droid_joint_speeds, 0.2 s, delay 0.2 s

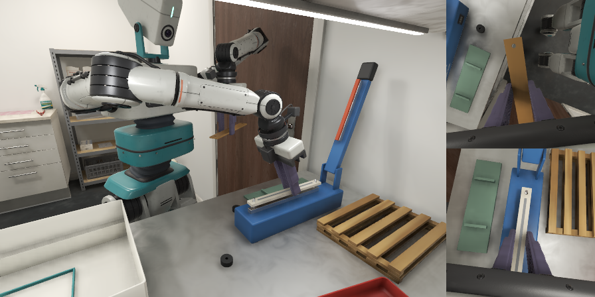R joints 99 13 -106 74 -75 55 -8, 569 45 98, 17 37 -91, 91 -42 0, 21. L joints 137 36 -112 130 -55 74 2, 289 121 207, 0 0 -100, -99 -17 0, 31. Torso joints 373. Base. Camera 759 -511 398, -58 75 -31, 79 61 -1

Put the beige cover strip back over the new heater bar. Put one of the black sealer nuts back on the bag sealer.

[-0.04, -0.01, -0.02, -0.01, -0.03, -0.04, 0.00, 0.91, 0.00, 0.00, 0.00, 0.00, 0.00, 0.00, 0.00, 0.82, 0.000, 0.000, 0.000, 0.00]
